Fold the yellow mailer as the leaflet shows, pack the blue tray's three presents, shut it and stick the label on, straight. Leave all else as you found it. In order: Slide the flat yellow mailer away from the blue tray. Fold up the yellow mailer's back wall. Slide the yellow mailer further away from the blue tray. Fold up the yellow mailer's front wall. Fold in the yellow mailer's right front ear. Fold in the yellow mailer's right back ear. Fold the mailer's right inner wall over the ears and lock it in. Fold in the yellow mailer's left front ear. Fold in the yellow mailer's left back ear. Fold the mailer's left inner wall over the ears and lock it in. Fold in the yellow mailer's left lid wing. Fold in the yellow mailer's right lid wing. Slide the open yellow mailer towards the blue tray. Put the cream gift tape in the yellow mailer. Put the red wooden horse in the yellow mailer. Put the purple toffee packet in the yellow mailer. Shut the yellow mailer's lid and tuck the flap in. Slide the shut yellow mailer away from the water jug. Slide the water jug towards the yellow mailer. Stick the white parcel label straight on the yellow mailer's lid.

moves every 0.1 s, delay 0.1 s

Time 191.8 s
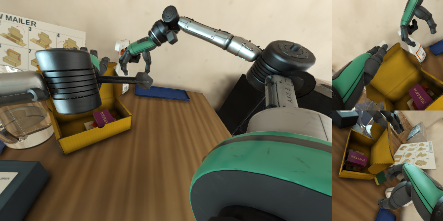C537 R480551370500599511403502478061t515509624i524585625m506585625r490540566l479540559e569509323 L457549329477585547538552424030t555396575i527357597m504346602r482355598l461380588e414526229 E451526

R500499500
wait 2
R498500501
R487502511501498500500 L500501499
R474503518502496501500 L500501498
R464503508501494501500 L500502498
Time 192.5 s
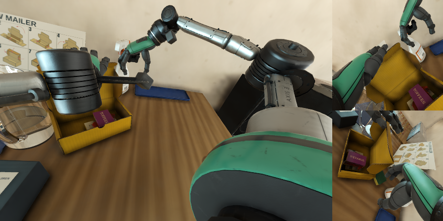C537 R478552372499599511403502477061t515509624i524585625m506585625r490540566l479540559e566508324 L457549329477585547538552424030t555396575i527357597m504346602r482355598l461380588e414526229 E451526

R461501492501492500500 L500502498501500501500
R464499482501488500500 L501502497501501501500
R468499480500485500500e473504505 L501502497
R470500480500483501500e473511508 L501502498
R471500480500483500500e474513506 L501502498
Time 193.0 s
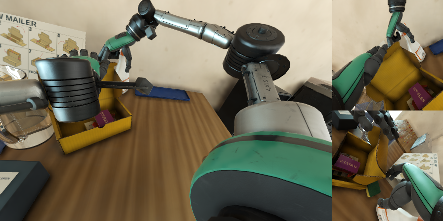C537 R460552370497599512408502460061t515509624i524585625m506585625r490540566l479540559e549506327 L457550328477585548537553424030t555396575i527357597m504346602r482355598l461380588e413527228 E451526

R470500477500486500500e474510504 L500502498501500500500
R469500472500490500500 L500503498
R471501467 L501510498503501501500
R476501467500498500500e492502500 L502519499505501503500
R487501477 L503524500508500504500
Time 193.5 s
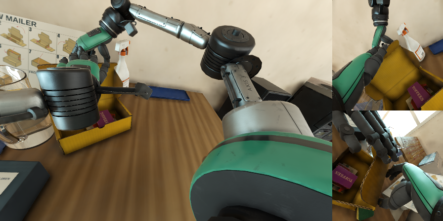C537 R444553357495599511419502441061t515509624i524585625m506585625r490540566l479540559e537509328 L457553327476583550536555425030t555396575i527357597m504346602r482355598l461379588e413528228 E451526

R497501489 L502525502509500504500l499498497
R503500496 L500526504510500505500e502515503
R503500498 L499524505510500505500l499498497e502513503
L499515504507500503500l499498496
Ll499498496
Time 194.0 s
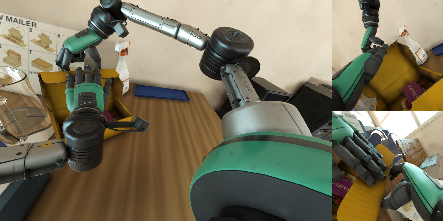C537 R441553350495599511419502441061t515509624i524585625m506585625r490540566l479540559e537510329 L457564329469572563530570435030t555396575i527357597m504346602r482355598l461378587e413536229 E451526

Ll499498496
Ll499498496
Ll499499496
Ll499498495
Ll499498495
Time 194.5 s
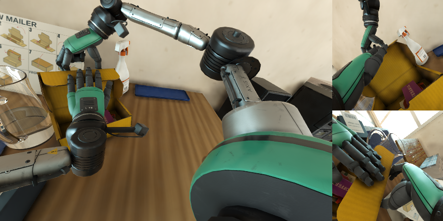C537 R442553350495599511419502441061t515509624i524585625m506585625r490540566l479540559e538510329 L457566329469570564530572437030t555396575i527357597m504346602r482355598l460376584e414537229 E451526

R501499500 Ll500502500
Ll500501502
Ll501501504
Ll501501504
hold
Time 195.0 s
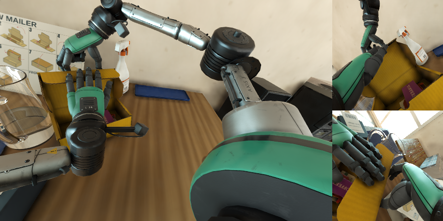C537 R442553350495599511419502441061t515509624i524585625m506585625r490540566l479540559e538510329 L457566329469570564530571437030t555396575i527357597m504346602r482355597l459375582e414537229 E451526

hold
R500500500 Ll500502502
R501501499500499501500 L501501497l500502502
R503503496 L505502489497501498500l500502502
R505505494501500501500 L508504481494500497500l500502502
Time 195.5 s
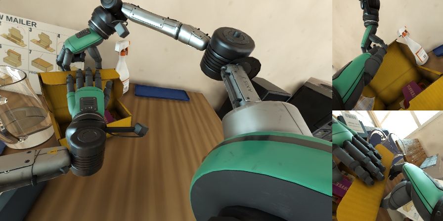C537 R442553350494599511420502441061t515509624i524585625m506585625r490540566l479540559e538510329 L457566329469570564530571437030t555396575i527357597m504346602r482355598l460377584e413537229 E451526

R506506493 L509504477493500496500
R506507493502500501500 L510504477493500496500e497498496
R505507493 L510503481493500496500e499496499
R505507495501500501500 L511501484492500496500l499502502
R505508495501500501500 L511501485491500495500
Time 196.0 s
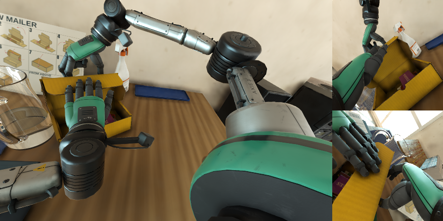C537 R444557347493599513420502440061t515509624i524585625m506585625r490540566l479540559e543511329 L462568318473578556533562429030t555396575i527357597m504346602r482355597l460377585e412536227 E451526

R504507495502500502500 L511502485491500496500l500502502
R504510495 L512506485493500497500m500501501l500501501
R503512496502500501500 L512508485494499497500r500501501l500499499
R503513497502500501500 L512510486495500497500m500502502
R502513497502500502500 L512511486495500498500m500502503l500498499e503503503
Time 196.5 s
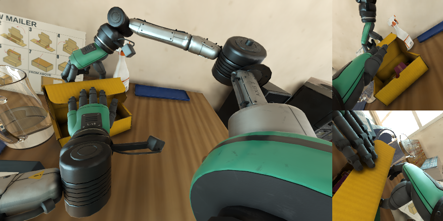C537 R447562345491598516420502441061t515509624i524585625m506585625r490540566l479540559e548513330 L468570310478586545537550422030t555396575i527357597m504345600r482354596l460379587e412537228 E451526

R502513498502500502500 L511512486496500498500m500503503r501502502e504503504
R501513500502500502500 L511513487m500503504e504504504
R500513501502500501500 L510514487497500499500m500502503
R499510500502500501500 L509512489497500499500m500503503
R500507500 L506507494r499500500
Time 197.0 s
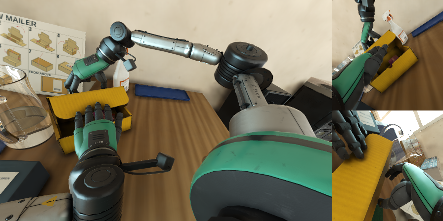C537 R447568344488597519419502441061t515509624i524585625m506585625r490540566l479540559e551515330 L474577303481589541538545419030t555396575i527357597m504345601r483356598l460377585e414539230 E451526

Lr499499499
L500500500
Ri500499500
L498501502
L495503508
L490506514500499500500
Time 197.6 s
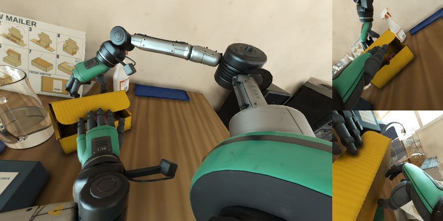C537 R447570344487597520419502441061t515509624i523585625m506585625r490540566l479540559e551515330 L476579301481590539539544419029t555396575i527357597m505347602r482355597l460377585e415541230 E451526

Ri501499501 L487508516
R501502498 L488510514
R503505496 L495513506499500499500m499500500e499503499
R505509495i503499500 L501516499m499501501e501504501
R506511494i503500500 L505517495m499500501
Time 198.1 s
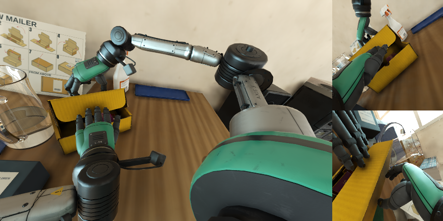C537 R447570344486597521419501441061t515509624i522584626m506585625r490540566l479540559e552515330 L471583307480590540539544419029t555396575i527357597m505348603r482355597l460377585e414542229 E451526

R506511494 L506516494m499499499
R505512494i504499500 L507514492
R505512495 L507511492m499498498
L505506495m499496496
Ri504499500 Lm499495495
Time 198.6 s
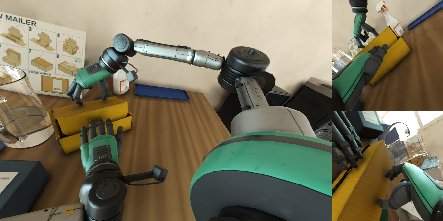C537 R449573342486597521419501442061t515509624i522585626m506585625r490540566l479540559e554516330 L474590303481590539539543419028t555396575i527357597m505351606r482355597l460377585e416546230 E451526

Ri504499500 L500499500
hold
Ri504499500 L500495500m499497496
L502485498498500499500m499496495
L503474497496499498500e499488501
R501503498 L499468501494499497500m499498497e498484500
